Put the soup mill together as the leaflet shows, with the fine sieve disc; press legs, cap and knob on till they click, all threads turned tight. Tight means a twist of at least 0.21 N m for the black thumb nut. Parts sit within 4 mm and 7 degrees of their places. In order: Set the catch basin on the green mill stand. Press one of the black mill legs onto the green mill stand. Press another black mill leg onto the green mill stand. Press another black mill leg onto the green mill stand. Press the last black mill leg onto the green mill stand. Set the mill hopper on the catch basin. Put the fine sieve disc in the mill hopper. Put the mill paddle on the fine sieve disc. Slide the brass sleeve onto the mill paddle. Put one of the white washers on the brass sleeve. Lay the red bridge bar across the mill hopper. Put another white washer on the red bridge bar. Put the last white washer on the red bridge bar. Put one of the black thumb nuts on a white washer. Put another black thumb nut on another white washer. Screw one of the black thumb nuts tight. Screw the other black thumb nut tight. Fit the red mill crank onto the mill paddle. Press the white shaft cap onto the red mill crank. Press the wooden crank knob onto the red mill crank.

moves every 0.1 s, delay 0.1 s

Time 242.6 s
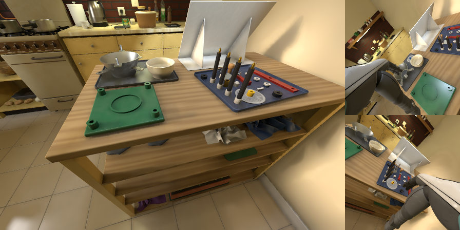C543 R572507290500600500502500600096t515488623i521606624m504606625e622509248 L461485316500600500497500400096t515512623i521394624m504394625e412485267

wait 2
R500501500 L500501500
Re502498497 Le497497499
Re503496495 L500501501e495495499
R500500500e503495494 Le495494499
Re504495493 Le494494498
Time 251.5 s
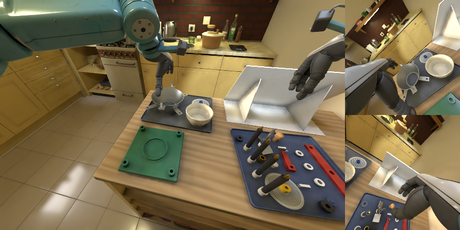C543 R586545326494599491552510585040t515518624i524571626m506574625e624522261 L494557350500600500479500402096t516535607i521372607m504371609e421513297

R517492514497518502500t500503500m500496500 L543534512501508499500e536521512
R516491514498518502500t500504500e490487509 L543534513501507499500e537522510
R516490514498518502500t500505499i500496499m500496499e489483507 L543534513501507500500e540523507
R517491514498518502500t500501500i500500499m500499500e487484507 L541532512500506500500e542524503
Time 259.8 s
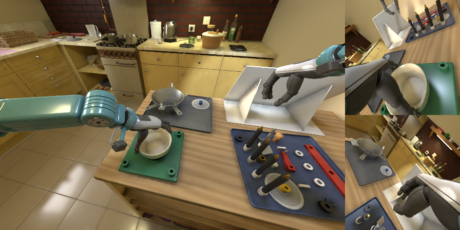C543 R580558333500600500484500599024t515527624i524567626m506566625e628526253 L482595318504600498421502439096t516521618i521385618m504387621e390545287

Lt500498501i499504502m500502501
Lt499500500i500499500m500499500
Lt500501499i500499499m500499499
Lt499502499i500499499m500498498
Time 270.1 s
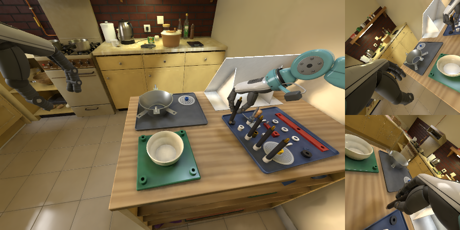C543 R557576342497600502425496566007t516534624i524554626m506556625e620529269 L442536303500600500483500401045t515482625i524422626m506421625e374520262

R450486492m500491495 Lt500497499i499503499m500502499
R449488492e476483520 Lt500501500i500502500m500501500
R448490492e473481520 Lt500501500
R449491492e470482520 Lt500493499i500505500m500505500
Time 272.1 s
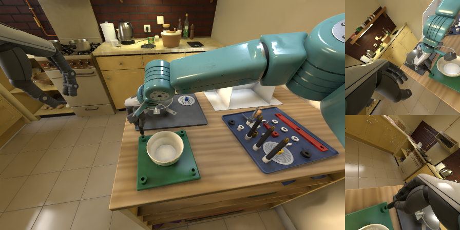C543 R469581328497600502425496566007t516534624i525554626m506556625e558517298 L442536303499600500483500401025t515473624i523434626m506433625e374520262

hold
R500500500
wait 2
R499503500
R499506499
R499507499
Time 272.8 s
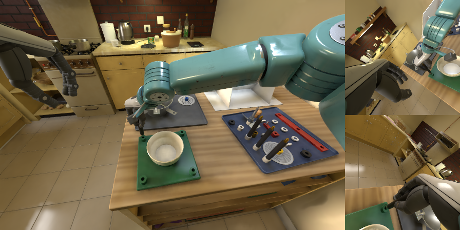C543 R468582328497600502425496566007t516534624i525554626m506556625e558518298 L442536303500600500483500401025t515473624i523434626m506433625e374520262

R500506500
R500505500
R500504500t500517494m500490495
hold
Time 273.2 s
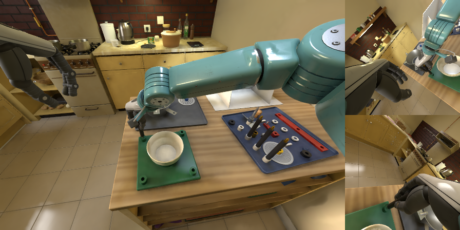C543 R468584328497600502425496566007t516534624i525554626m506556625e558519298 L442536303500600500483500401025t515473624i523434626m506433625e374520262

R500501500
hold
hold
R500502500t501520492i497491496m498488494
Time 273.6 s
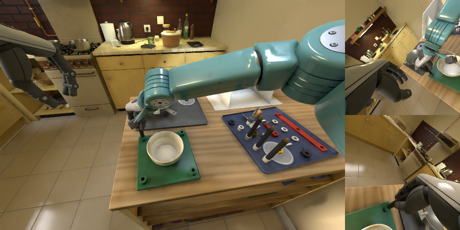C543 R468585328497600502425496566007t516534624i525554625m507557625e558519298 L442536303500600500483500401025t515473624i523434626m506433625e374520262

R500505500t502524490i497490495m498486493
R500506500i497489495
R500506500
R500507500
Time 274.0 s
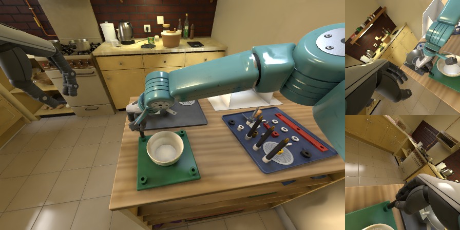C543 R468587328497600502425496566006t516535624i524554625m506557625e558520299 L442536303500600500483500401025t515473624i523434626m506433625e374520262

R500508500
R501510500
R501513500
R501515500
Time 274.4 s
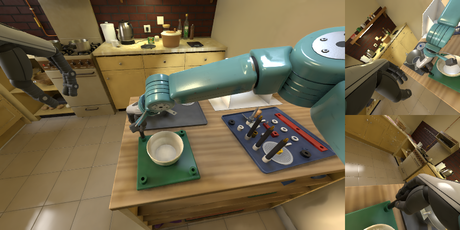C543 R468588328497600503425495566005t515535624i524554625m506556625e557522299 L442536304499600500483500401025t515473624i523434626m506433625e374520262

R501516499t502524490i497489495m500488494
R501516500
hold
hold
R500510499e496500500
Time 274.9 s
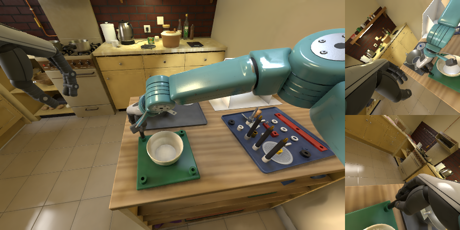C543 R468588329496600504425495566005t516535623i525553624m506557624e557522300 L442536304499600500483500401025t515473624i523434626m506433625e374521262

R500505499
R500502499
R500500499
R500499500
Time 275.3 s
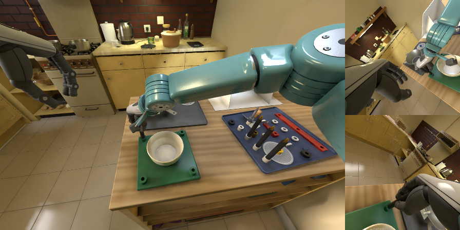C543 R468588328497600503425496566006t516535623i525553625m507557625e557521299 L442536304500600500483500401025t515473624i523434626m506433625e374520262

R500497500
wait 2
Rt502518494i497492497m499490496
Rt500506498i499497499m500496499
Rt500499500i500501500m500501500
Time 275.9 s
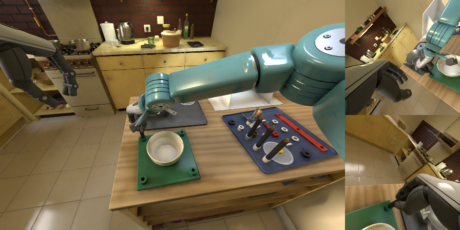C543 R468587328497600502425496566007t516534624i525554625m507557625e557520299 L442536303500600500483500401025t515473624i523434626m506433625e374520262

Rt500499500m500501500
Rt500499499i500501499m500502499
Rt500499499i500502499m500502499
Rt500495500i500507500m500506500
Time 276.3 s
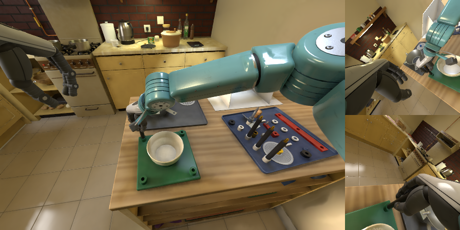C543 R468587328497600502425496566011t516532623i525556625m507560625e558520299 L442536303500600500483500401025t515473624i523434626m506433625e374520262

Ri500509501
Rt500497501i499507501
Rt500500501
R500499500
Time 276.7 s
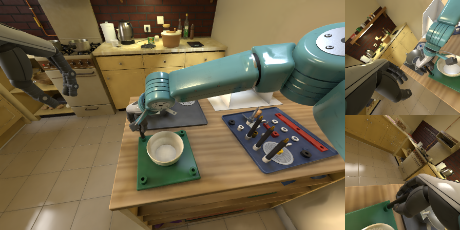C543 R468587328497600502425496566023t516527624i524565625m507565625e558520299 L442536303500600500483500401025t515473624i523434626m506433625e374520262

R500488500
R500475500
R500464500
R503459500t500499500i500501500m500501500e504481493
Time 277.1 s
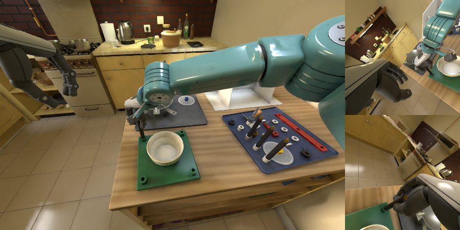C543 R468580328497600502425496566022t516528625i524565625m507565625e558518298 L442536303500600500483500401025t515473624i523434626m506433625e374520262

R517462501500498500500e519482492
R533470502500496500500e534489493
R547482503500495500500e547498493
R553490502500494500500e551503491
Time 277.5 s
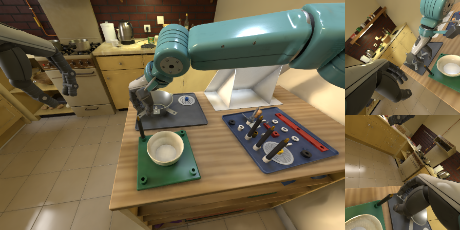C543 R478565328497600503423496563024t516528625i524566625m507566625e566511295 L442536303500600500483500401025t515473624i523434626m506433625e374520262

R556496502499494500500e552509489
R556498503499495500500e550511486
R557500503499495499500
R557501502500494499500
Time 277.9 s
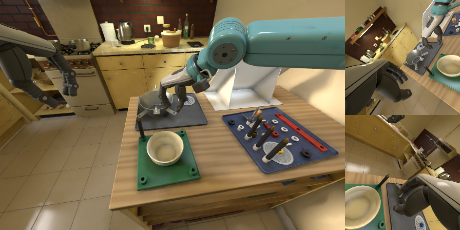C543 R502563330496600502418496557024t516527625i524566625m507566625e589514290 L442536304500600500483500401025t515473624i523434626m506433625e374521262

R556503502500494499500
R556503503499495500500
R556504503499495500500e534516476
R556504503500495499500e530513475
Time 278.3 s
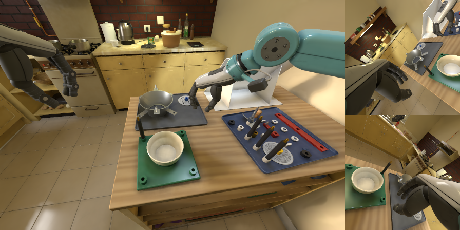C543 R526564331496600502414496550024t516527625i524566625m507566625e607522281 L442536304500600500483500401025t515473624i523434626m506433625e374521262

R556505503500494499500e526515476
R556506503500494499500e522516478
R556506503500494499500e519513478
R556507503500495499500e515511481
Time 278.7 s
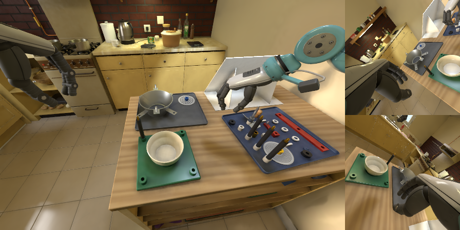C543 R550566332497600502410496543024t516527625i524566625m507566625e619528270 L442536303500600500483500401025t515473624i523434626m506433625e374520262

R556508503500495500500e513510482
R555510503499496500500
R548510502499497499500
R538510501
